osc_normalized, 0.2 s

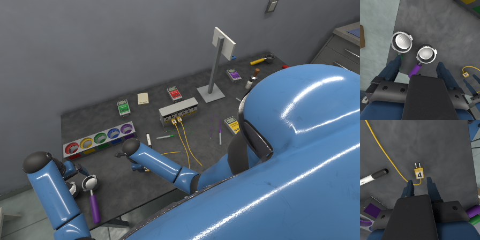R 429 -67 58, 0 0 -100, -82 57 0, 36. L 526 203 142, 0 0 -100, 0 -100 0, 94. Base. Camera 87 -45 880, 45 -36 -82, -62 -78 0

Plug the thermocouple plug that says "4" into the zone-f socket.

[-0.010, -0.014, -0.046, 0.000, 0.000, 0.000, 0.23, 0.000, 0.000, 0.000, 0.000, 0.000, 0.000, -1.00, 0.000, 0.000, 0.000]
